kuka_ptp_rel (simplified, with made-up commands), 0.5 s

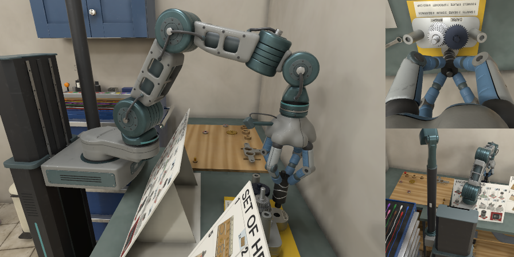R joints 19 -3 24 88 0 68 -59, 620 -171 973, 0 0 -100, 73 69 0, 27, tips 0 -24 156, 23 0 157, 0 22 157, -23 0 157. Torso joints 573. Base. Camera 447 -700 1292, -10 93 -36, 99 11 0

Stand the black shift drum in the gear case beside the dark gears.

PTP_REL {A1 0.01, A2 -0.05, A3 0.15, A4 2.35, A5 -0.23, A6 -3.01, A7 0.22}
GRIP(12.2)
